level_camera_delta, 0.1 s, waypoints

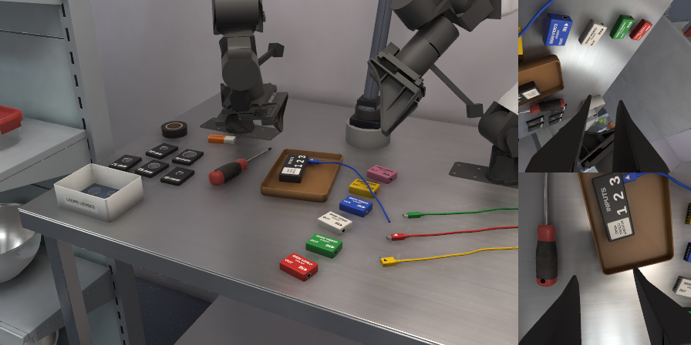R -2 421 1011, 16 98 11, 94 -12 -31, 56. L 203 385 903, -69 66 -30, -23 -59 -77, 28. Camera 548, -2 46 89, 100 3 0

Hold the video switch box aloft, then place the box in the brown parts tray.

done
